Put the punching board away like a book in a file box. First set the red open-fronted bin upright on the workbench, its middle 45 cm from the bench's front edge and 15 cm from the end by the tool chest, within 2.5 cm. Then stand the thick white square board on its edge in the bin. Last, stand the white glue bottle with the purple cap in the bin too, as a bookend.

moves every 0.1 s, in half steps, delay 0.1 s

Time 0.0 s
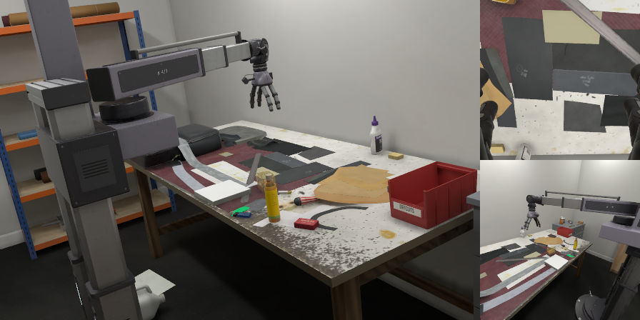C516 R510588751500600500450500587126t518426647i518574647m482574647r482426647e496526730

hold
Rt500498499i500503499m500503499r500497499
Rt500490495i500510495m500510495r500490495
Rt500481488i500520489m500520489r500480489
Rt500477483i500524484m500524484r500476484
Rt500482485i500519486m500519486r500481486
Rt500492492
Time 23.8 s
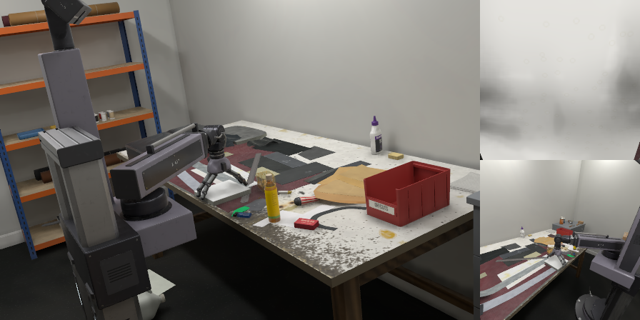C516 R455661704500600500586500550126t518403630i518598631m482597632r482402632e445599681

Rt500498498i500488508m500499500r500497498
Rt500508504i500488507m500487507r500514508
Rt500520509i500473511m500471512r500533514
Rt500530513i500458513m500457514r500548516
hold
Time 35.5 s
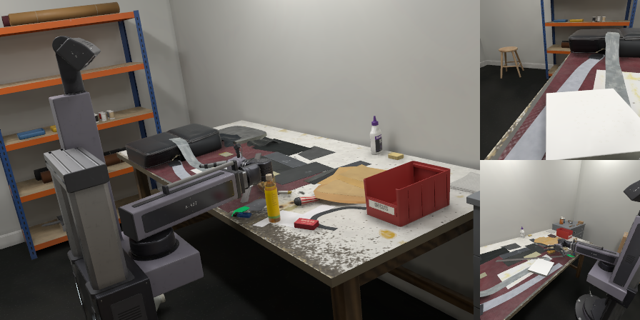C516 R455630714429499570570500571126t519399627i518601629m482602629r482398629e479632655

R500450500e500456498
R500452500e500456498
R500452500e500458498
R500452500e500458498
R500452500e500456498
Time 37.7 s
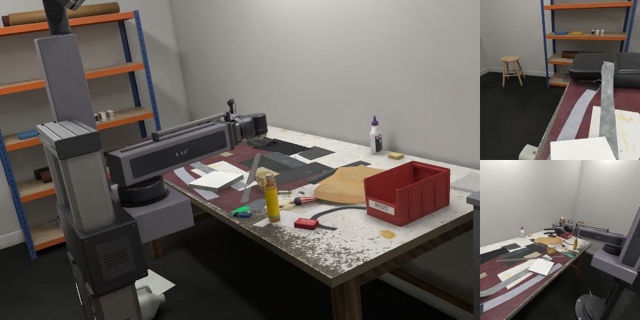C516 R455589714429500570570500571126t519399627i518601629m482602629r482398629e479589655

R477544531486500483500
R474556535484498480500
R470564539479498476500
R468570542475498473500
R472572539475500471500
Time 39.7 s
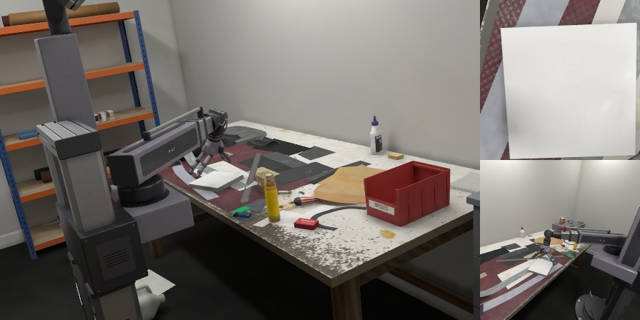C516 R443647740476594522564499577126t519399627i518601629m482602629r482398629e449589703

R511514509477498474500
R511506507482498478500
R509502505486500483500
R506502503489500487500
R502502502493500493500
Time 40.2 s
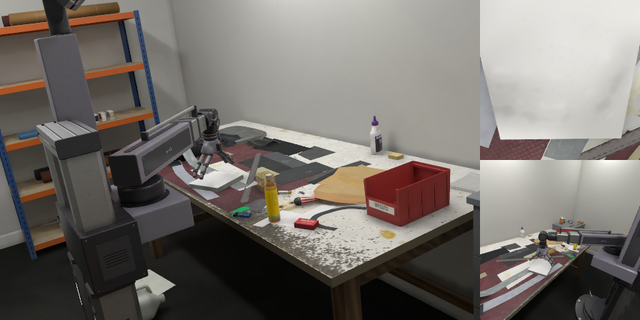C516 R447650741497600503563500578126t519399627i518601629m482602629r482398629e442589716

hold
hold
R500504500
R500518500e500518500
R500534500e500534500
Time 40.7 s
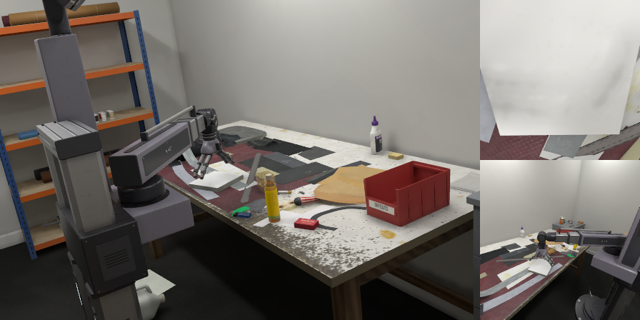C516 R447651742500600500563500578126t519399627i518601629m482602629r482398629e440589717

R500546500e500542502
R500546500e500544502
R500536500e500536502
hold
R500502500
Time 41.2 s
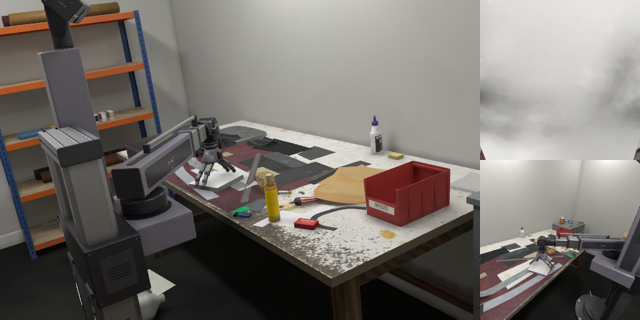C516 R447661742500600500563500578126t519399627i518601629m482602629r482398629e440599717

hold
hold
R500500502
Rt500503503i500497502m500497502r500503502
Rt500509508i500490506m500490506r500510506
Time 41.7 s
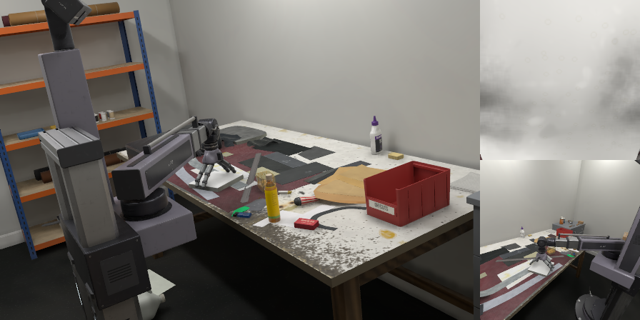C516 R447661742500600500563500578126t519399627i518601629m482602629r482398629e440600717

Rt500512510i500487509m500487508r500513508
Rt500508507i500487508m500489507r500499500
Rt500500499i500493505r500497498
Rt500511506i500489506m500489506r500515509
Rt500524511i500473511m500473511r500533515
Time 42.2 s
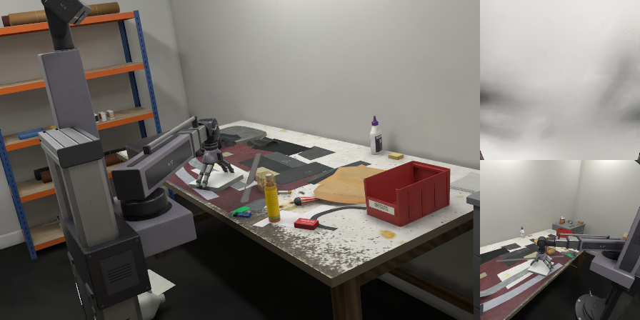C516 R447661742499600500563500578126t519405633i518591636m482592636r482402632e441600718

Rt500533514i500458513m500459513r500545517
hold
Rt500531513r500542515
Rm500460513
hold
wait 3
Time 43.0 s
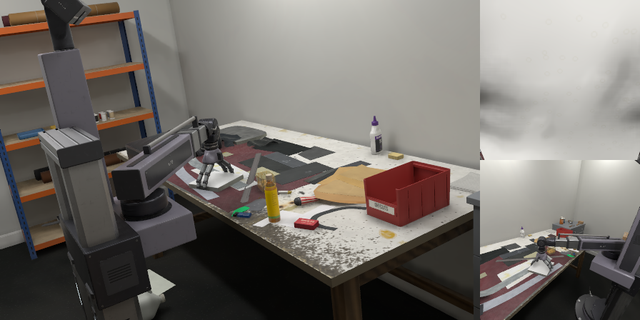C516 R447661741499600500563501578126t519407634i518590636m482590636r482407634e441600718

hold
R502496502
R502484502t500532512r500540515e498482500
R500470502e498468500
R498462500e498462500
R500466500e498470500
Re500488500
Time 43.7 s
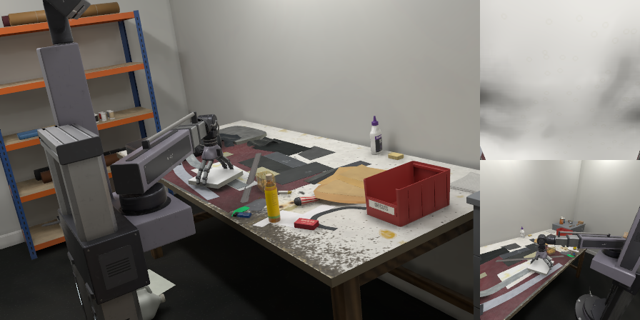C516 R447656742500600500563500578126t519408634i518590636m482590636r482407634e441594718

hold
hold
hold
R484498498500506500500
R466498500500510500500i500458513m500459513r500538514
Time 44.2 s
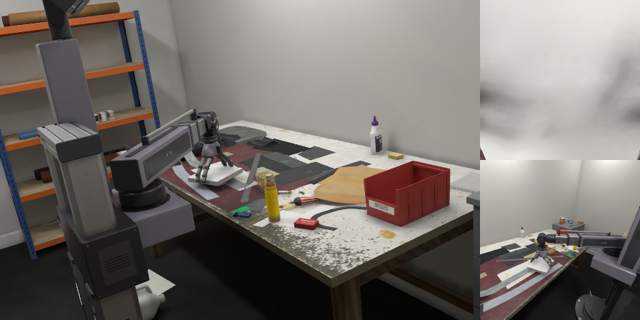C516 R448654742500600500563500578126t519408634i518590636m482590636r482407634e441592718

R445500498500516500500
R432500499500520500500
R419500499500524500500
R413500499500526500500
R415500497500524500500
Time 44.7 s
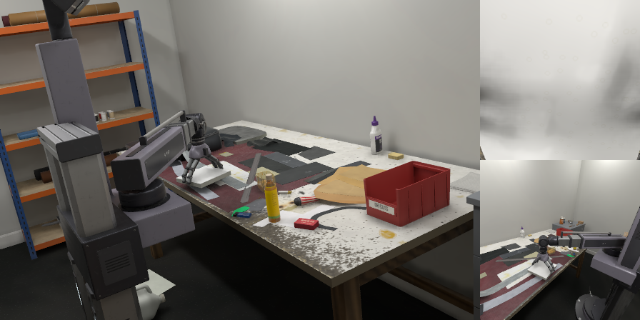C516 R432654742500600500575500566126t519408634i518590636m482590636r482407634e427592717

R423498498500522502500
R441498498500516502500
R458500499500512502500
R478500498
R494500501t500533513r500537514
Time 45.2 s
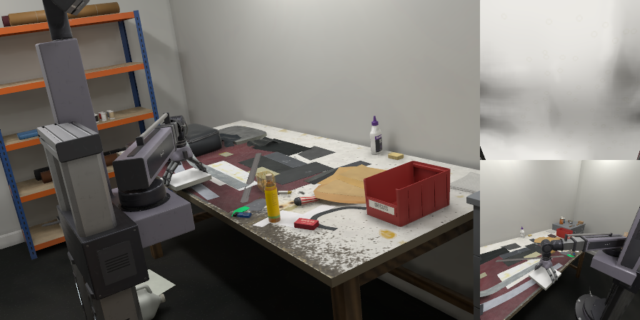C516 R414654741500600500586500551126t519408634i518590636m482590636r482407634e412592716

hold
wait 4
Rr500536514
hold
hold
R502504498e500508500
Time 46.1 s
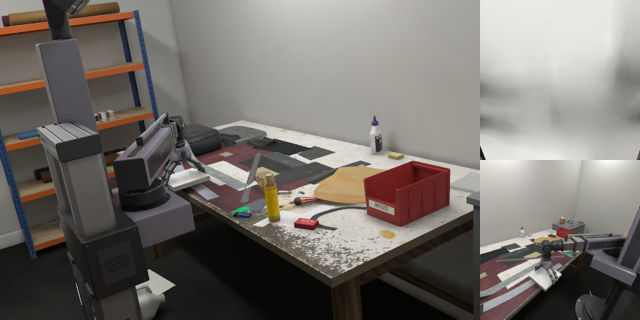C516 R413654742500600500586500551126t519408634i518590636m482590636r482407634e412592716

R502516498e500520500
R500530500e498532502
R500536500r500535514e498540502
R500528500e498532502
Re498516502
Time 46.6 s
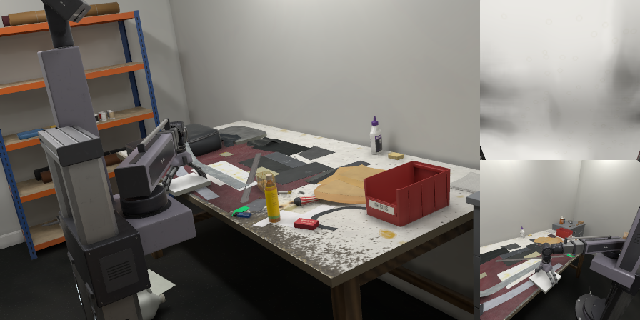C516 R413660741500600500586500551126t519408634i518590636m482590636r482407634e412598716

hold
hold
hold
R500504500t499530512i500462513m500463513r500530513
Rt500513507i500483508m500484508r500513507
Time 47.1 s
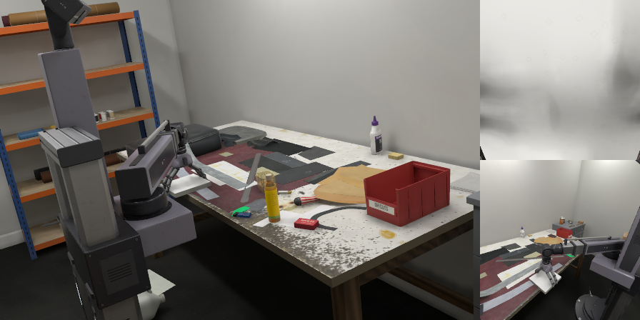C516 R413661742500600500586500551126t519408634i518590636m482590636r482407634e412599716

Rt500499500i500501500m500500501r500499500
Rt500499499i500501499m500501499
Rt500499499i500501499m500501499r500499500
Rt500499498i500501499m500501499r500499499
Rt500497497i500503498m500503498r500496498
Rt500492492i500511493m500511493r500494496
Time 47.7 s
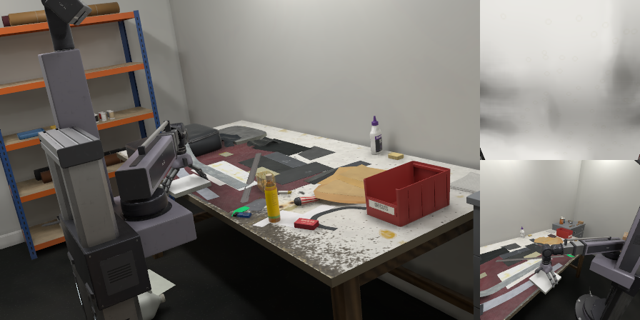C516 R413661742500600500586500551126t519404632i518593634m482593634r482403632e412600716

Rt500494495i500509494m500509494
Ri500506496m500506496
Rt500499499
Rm500501499
hold
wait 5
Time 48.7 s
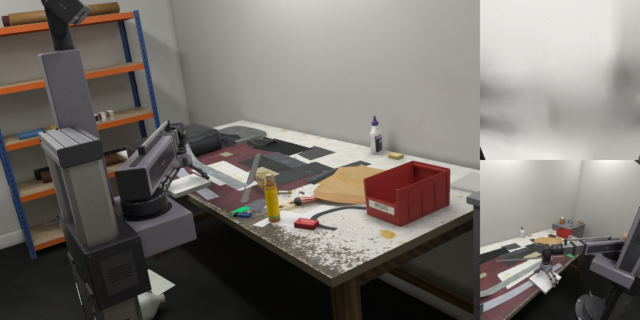C516 R413661742500600500586500551126t519399627i518602629m482601629r482398629e412600716

hold
R498500500503500494500
R498498498507500487500
R498496498510500481500
R496494498514500476500
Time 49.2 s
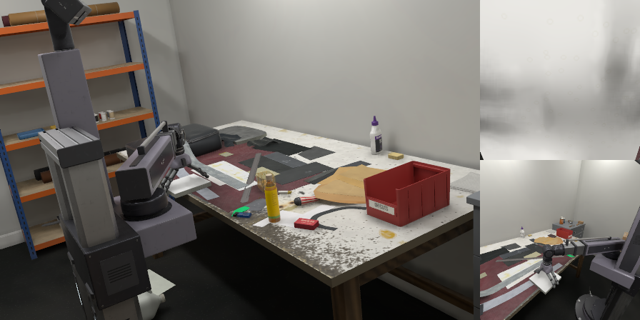C516 R413661741506600504586493550126t519399627i518602629m482601629r482398629e409600715

R493490495515500474500
R489484493517502470500
R485480492519502468500
R481474490519500468500t500503503i500497502m500497502r500503502
R476470486519500470500t500509508i500490506m500490506r500510506
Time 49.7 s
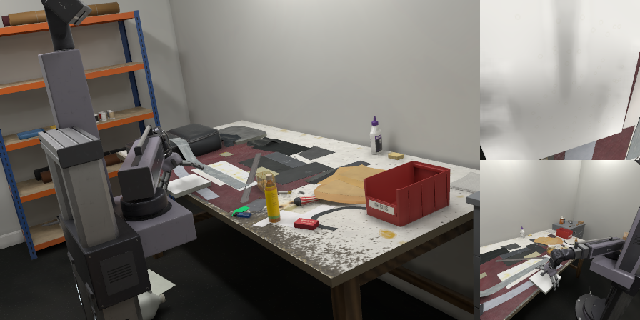C516 R411657740533593518580462546126t519399627i518602629m482601629r482398629e395600705

R472464487519500470500t500512510i500487509m500487509r500513508
R470458483517500468500t500512509i500487508m500488508r500512507
R470456483517500468500t500513509i500489507m500490507r500511507
R468452483519500468500t500511508i500490507m500489507r500512508
R468448483519500468500t500510506i500488507m500486507r500511507
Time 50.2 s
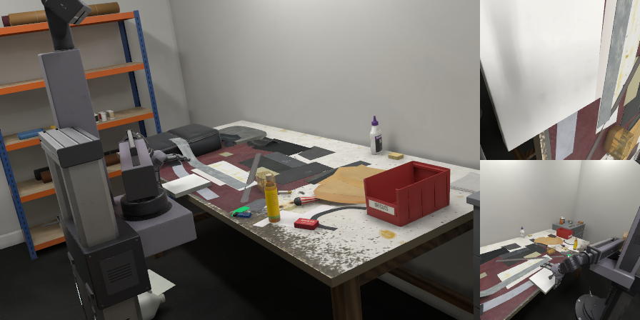C516 R404646737558575533564433537126t519417642i518585640m482585640r482415640e377600694

R468444481519500470500t500510504i500488506m500486505r500511506
R468442481517502470500t500509502i500487503m500488503r500512503
R468438483517502468500i500490502m500490501r500511502
R470434485519500468500t500503500i500489500m500488500r500511500
R474434485519500470500t500503500i500488500m500488500r500512500
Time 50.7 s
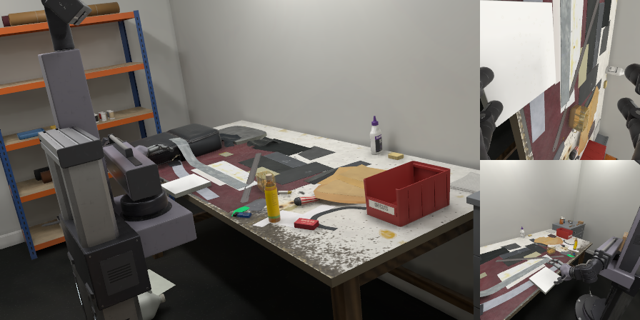C516 R395629732577548543541412524120t519431647i518567647m482565647r482433647e361600684

R476432486517500470500t500506500i500489500m500488500r500511500
R479430490517502468500t500510500i500488500m500488500r500512500
R483426492519502468500t500510500i500488500m500488500r500512500
R487430493517500470500t500509500i500489500m500488500r500511500
R491438495515500472500t500509500i500488500m500488500r500512500
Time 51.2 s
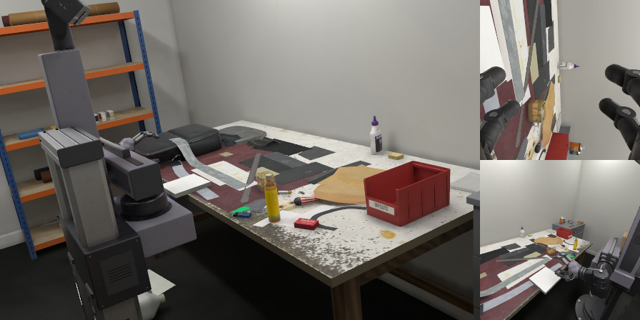C516 R390610729586516548514401507088t519443647i518548647m482546647r482452647e351600679

R496452496512502479500t500509500i500488500m500490500r500512500
R498466500508500485500t500510500i500495500m500495500r500505500
R500480502t500510500i500495500m500497500r500505500
R500492500502500496500t500509500m500498500
Rt500501500i500498500r500502500
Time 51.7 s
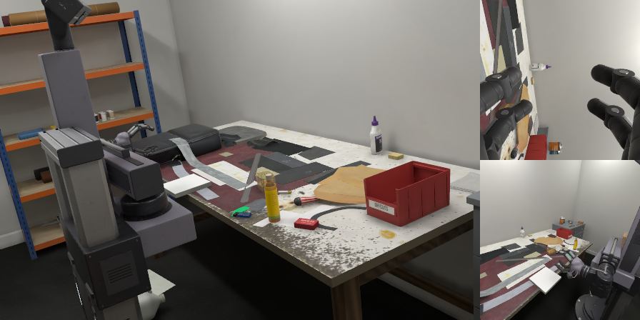C516 R389600729587500549500400500061t519459647i518536647m482535647r482464647e349600678

Rt500507499i500487498m500487498r500513498
Rt500503500i500499500m500499500r500501500
Rt500502500i500499500m500500499r500501500
R500502500t500502500i500505501m500506501r500495501
R500510500i500503500r500497500e500508500
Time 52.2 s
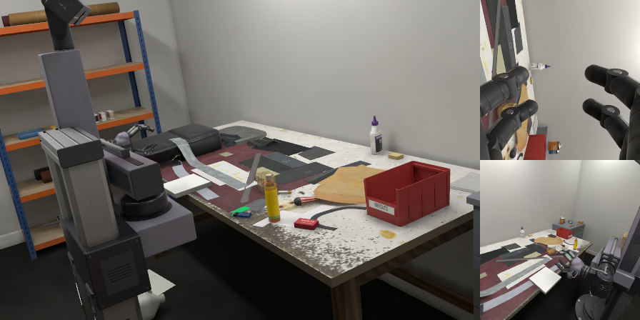C516 R389599729587500549500400500051t519464647i518531646m482531646r482469646e349600678

R500520500e500518500
R500530500e500528500
R500538500e500536500
R500546500e500542502
R500554500e500544502
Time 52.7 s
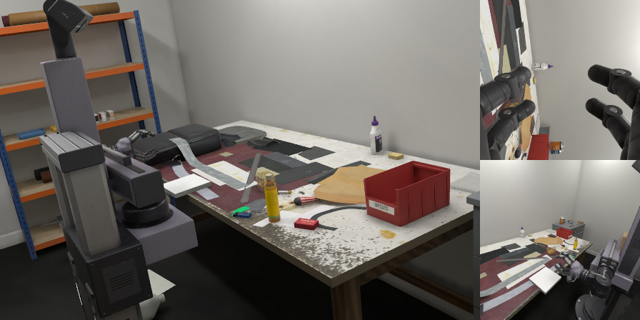C516 R389607729587500549500400500052t519466647i518534647m482534647r482466647e349606678

R500556500e500544502
R500554500e500544502
R500552500e500542502
R500550500e500544502
R500548500e500544502
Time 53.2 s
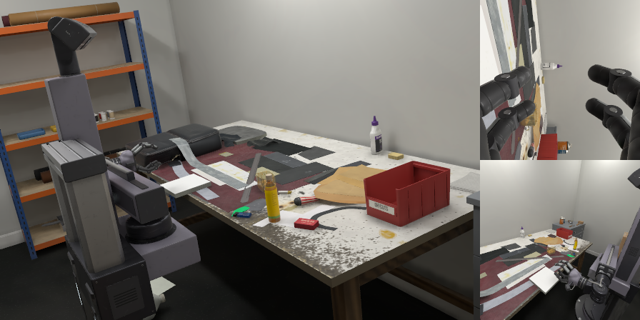C516 R389621729587502549501400501052t519466647i518534647m482534647r482466647e349618678

R500548500e500544502
R500548500e500542502
R500552500e500544502
R500552500e500542502
R500550500e500544502
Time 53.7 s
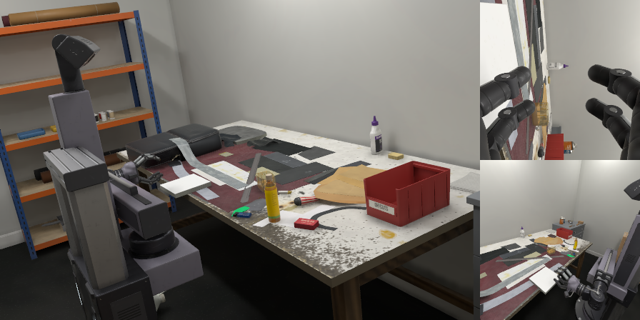C516 R389633729587502549501400501052t519466647i518534647m482534647r482466647e349631678

R500546500e500542502
R500550500e500544502
R500550500e500544502
R500550500e500544502
R500548500e500544500
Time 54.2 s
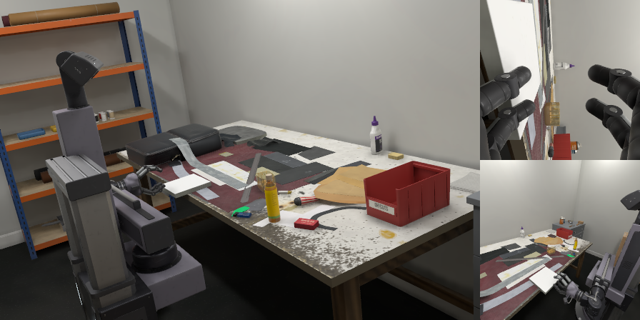C516 R389645729587501549501400501052t519466647i518534647m482534647r482466647e349643678

R500548500e500542500
R500548500e500542500
R500548500e500544500
R500540500e500544500
R500530500e500536500
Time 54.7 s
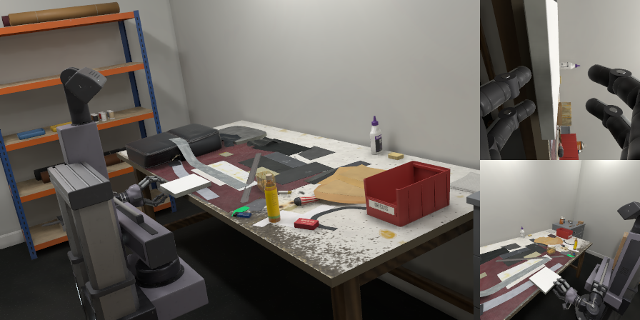C516 R389658729587501549501400500052t519466647i518534647m482534647r482466647e349656678

R500518500e500520500
hold
hold
hold
hold
R513502507t500503500i500498500m500497500r500502500
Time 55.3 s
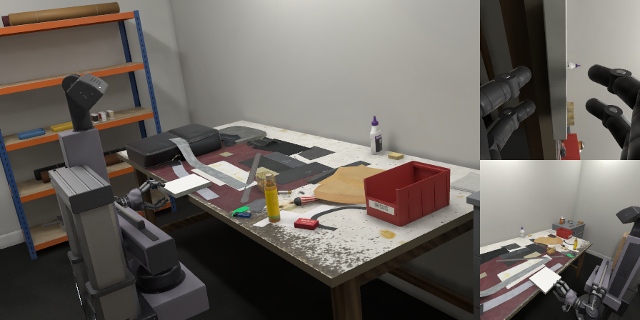C516 R389661729587499549500400500052t519466647i518534647m482534647r482466647e349661678

R526502515t500505500i500495500m500495500r500505500
R543500524t500505500m500495500
R549500527500500500500t500505500i500495500m500494500r500505500
R545500523t500502500i500498500m500498500r500502500
R530500517t500507498i500490498m500490497r500510498
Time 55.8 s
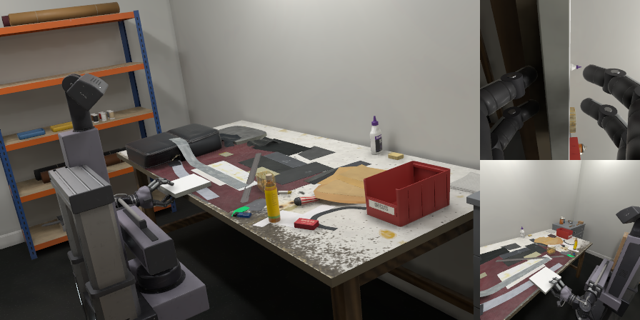C516 R399661734588500548500400500040t519473647i518529647m482528647r482471647e356661681

R515500508t500501500i500498500m500499500r500502500
Rt500504499i500495499m500494499r500505499
Rt500498501i500502501m500503501r500498501
hold
Rt500501501i500499501m500499501r500501501
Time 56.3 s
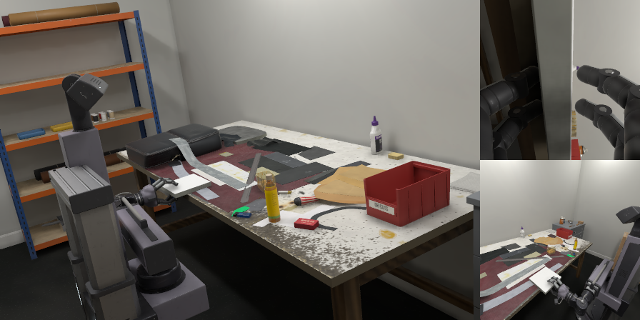C516 R402661735587500549500400500033t519475646i518524646m482524646r482476646e359661683

Rt500505500i500495500m500496500r500504500
Rt500506500m500495500r500505500
Rt500506500i500495500m500495500r500505500
Rt500505500i500495500m500495500r500505500
Rt500505500i500495500m500495500r500505500
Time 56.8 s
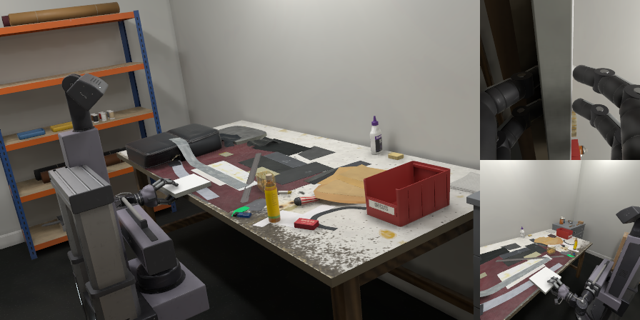C516 R402661735587500549500400500021t519482647i518519647m482519647r482480647e359661683

Rt500501500i500495500m500495500r500505500
Ri500498500m500495500r500502500
Rt500512495i500485494m500486494r500515494
Rt500523489i500471485m500472485r500530485
Rt500531483i500462476m500462475r500540475
Rt500529484
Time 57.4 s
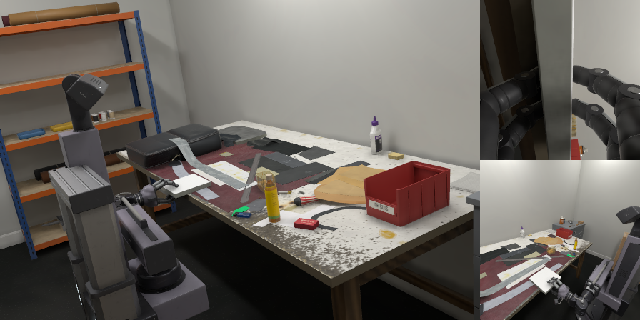C516 R402661735587500549500400500014t519484646i518515646m482515646r482484646e359661683

Rr500538476
Rm500463477
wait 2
R500498500
R500494500e500494500
R500486498e500486500
R500478498e500478500
R500472500e498472500
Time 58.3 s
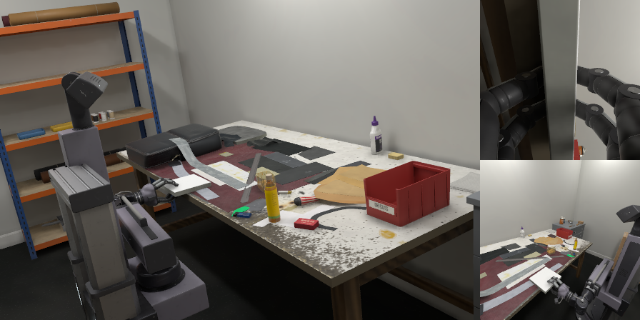C516 R402659735587500549500400500013t519486646i518515646m482514646r482485646e359660683

R500464500e498466502
R500454500e500460500
R500448500t500527486i500461476m500462476r500537478e500458500
R500444500502500498500e500456500
R500440500e500456500
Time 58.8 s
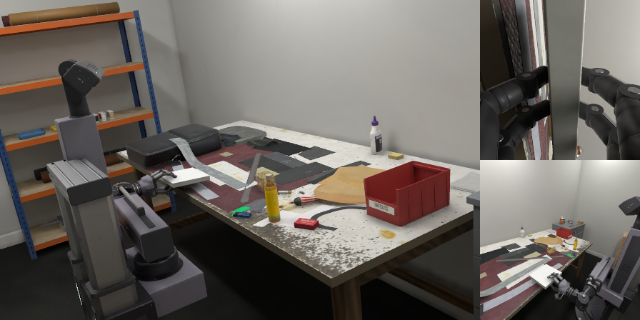C516 R402649735587500549500400500013t519486646i518515646m482515646r482486645e359650683

R500438500e500456500
R500442498e500456500
R500446498e500456500
R500446500e500456500
R500446500e500456502
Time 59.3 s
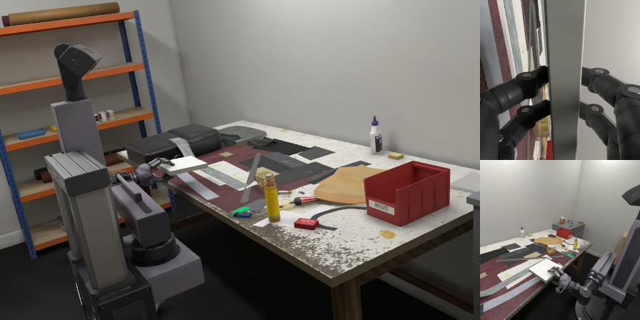C516 R402635735587499549499400499013t519486646i518515646m482515646r482486645e359638683

R500448500500500500500e500456500
R500448500e500456500
R500446500e500456500
R500446500i500461474m500462475r500536478e500456500
R500448500e500458500
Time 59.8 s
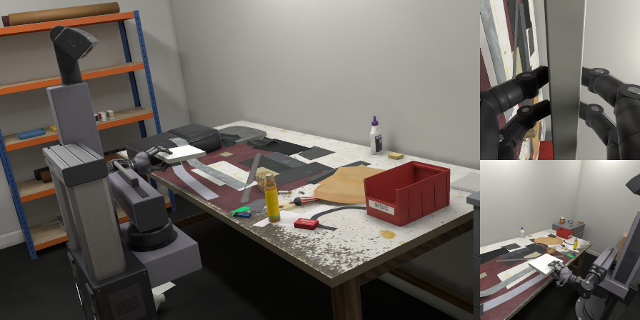C516 R402623735587498549499400499013t519486646i518515646m482515646r482486645e359625683

R500446498e500456500
R500446498e500456500
R500446500e500456500
R500450500e500456500
R500450500e500456500
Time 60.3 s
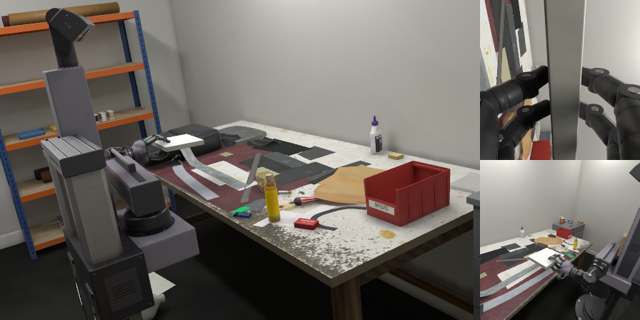C516 R402610735587498549499400499013t519486646i518515646m482515646r482486645e359612683

R500448500e500456500
R500446500e500456500
R500446498e500456500
R500448498e500456500
R500448500e500456500
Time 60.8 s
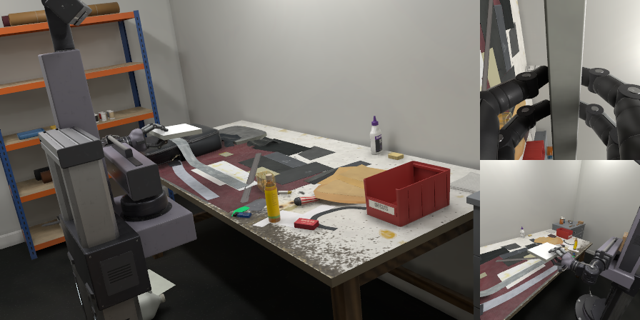C516 R402598735587498549499400499013t519486646i518515646m482515646r482486645e359600683

R500446500e500456500
R500446500e500456500
R500448500e500456500
R500446500e500456500
R500448500e500456500
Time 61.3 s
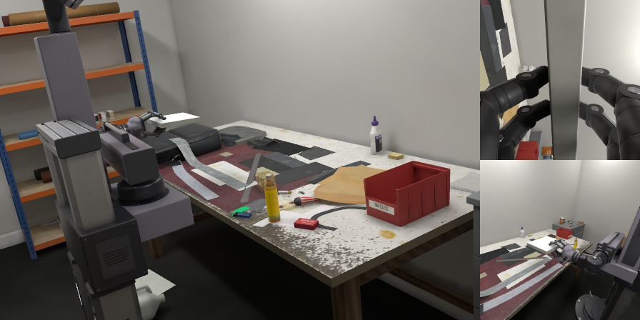C516 R402584736587498549499400499013t519486646i518515646m482515646r482486645e359585683

R500448498t499526487m500461475r500536480e500456500
R500448498e500456500
R500448500e500456500
R500450500e500456500
R500454500e500458500
